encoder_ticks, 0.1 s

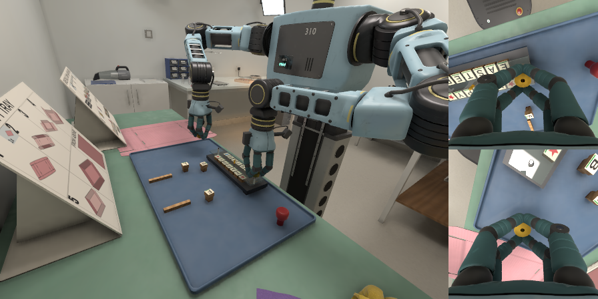R joints 95 53 -118 125 -102 69 -137, 364 -181 82, 0 0 -100, 86 51 0, 0, tips 19 -5 130, 19 6 131, -19 4 130, -19 -8 130. L joints 61 43 -88 127 -118 88 159, 324 105 67, 0 0 -100, 24 97 0, 0, tips 19 5 131, 19 -6 131, -19 -7 130, -19 5 130. Torso joints 727. Base. Camera 671 471 374, -49 -75 -44, -85 52 6
3133,2655,702,3474,887,2829,484,0,19,-5,130,19,6,131,-19,4,130,-19,-8,130,2741,2543,1048,3490,708,3051,3859,0,19,5,131,19,-6,131,-19,-7,130,-19,5,130,727,0,0,2048

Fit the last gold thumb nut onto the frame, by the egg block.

3132,2512,708,3494,885,2825,373,0,19,2,126,19,-6,124,-19,-7,124,-19,4,125,2742,2543,1049,3492,710,3052,3860,0,18,0,128,19,3,127,-19,0,127,-19,-2,127,726,0,0,2048
